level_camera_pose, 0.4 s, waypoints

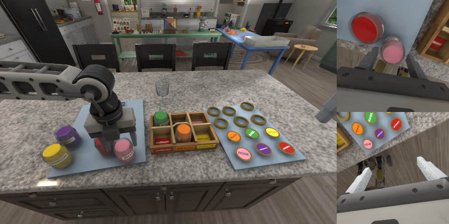R 375 179 179, 0 100 0, 99 0 -16, 110. L -144 338 229, 0 100 0, 98 0 22, 67. Base. Head 9 42. Camera 427, 0 67 75, 100 0 0
R594545295500600500599500484110 L464584307500600500598500522067 B500500500 E500500

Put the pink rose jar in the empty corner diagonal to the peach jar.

L464584307500600500597500523043 E501500
